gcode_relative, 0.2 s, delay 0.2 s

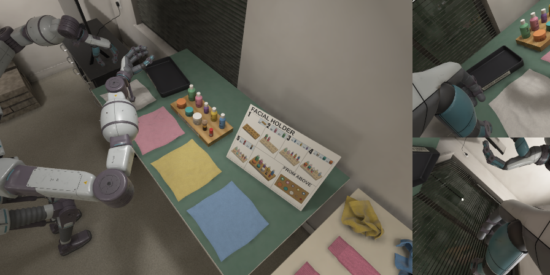R 875 -46 349, 99 1 16, -1 100 2, 42, tips 21 27 153, 30 89 154, 6 89 154. L 750 237 207, 0 0 -100, -98 17 0, 42, tips 21 -26 153, 30 -89 154, 6 -89 155. Base. Camera 469 -1044 1054, 36 48 -80, 79 -61 -1

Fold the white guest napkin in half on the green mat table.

T1 G91 G1 X-3.4 Y2.8 Z-25.9 A11.6 B15.0 C-5.2 S41.6
T2 G91 G1 X0.0 Y0.0 Z0.0 A0.0 B0.0 C0.0 S42.8
